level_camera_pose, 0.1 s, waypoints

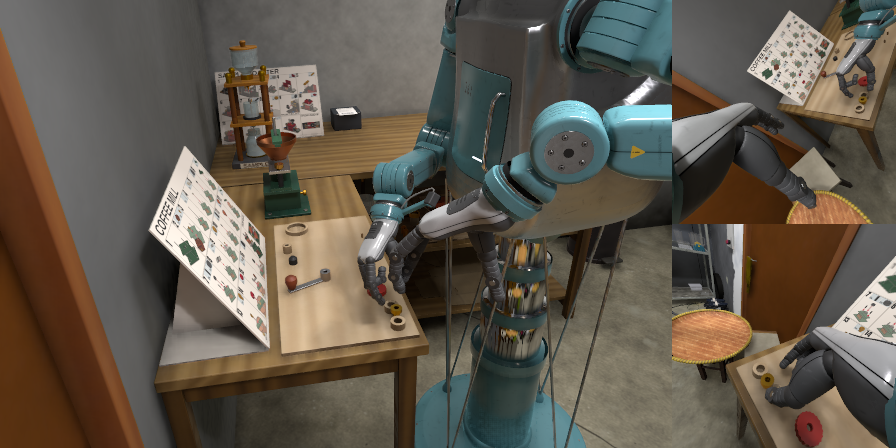R 74 533 747, 26 91 -32, -77 0 -64, 22, tips 15 21 124, 15 72 125, 6 43 74. L 121 347 498, 0 100 0, 93 0 -36, 96, tips 15 12 123, 21 -106 124, 4 -106 125. Base. Camera 588, -2 46 89, 100 5 0
R519633437526591468423500436022t500500500i500500500m500500500 L530587374500600500593500464096t500500500i500500500m500500500 B500500500

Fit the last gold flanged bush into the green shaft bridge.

R519634436526591468423500437022 L530587374500600500594500465096
